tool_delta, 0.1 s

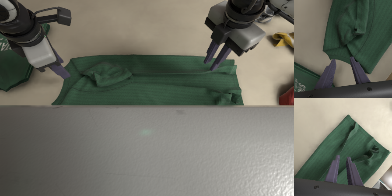R 212 383 297, 7 100 4, 49 0 -87, 21. L -277 384 279, -15 97 18, 49 23 -84, 45. Base. Head 0 66. Camera 1300, 0 91 41, 100 0 0

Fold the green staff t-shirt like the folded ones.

R485494508500498513500 L497499510498492514500 B500500500
